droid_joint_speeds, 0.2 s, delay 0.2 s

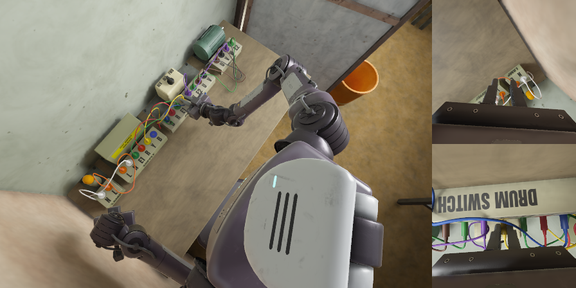R joints 41 45 -113 75 47 -31 81, 537 -271 892, 90 0 -43, 0 100 -1, 12. L joints -17 1 2 129 9 -100 -54, 384 250 1051, 21 0 -98, 68 71 15, 24. Torso joints 928. Base. Camera 173 60 1939, 11 -23 -97, -80 -59 5

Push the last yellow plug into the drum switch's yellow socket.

[0.05, 0.09, 0.02, 0.15, -0.02, -0.03, -0.06, 1.00, -0.01, 0.00, 0.00, 0.01, 0.00, 0.00, 0.00, 0.78, 0.000, 0.000, 0.000, 0.00]
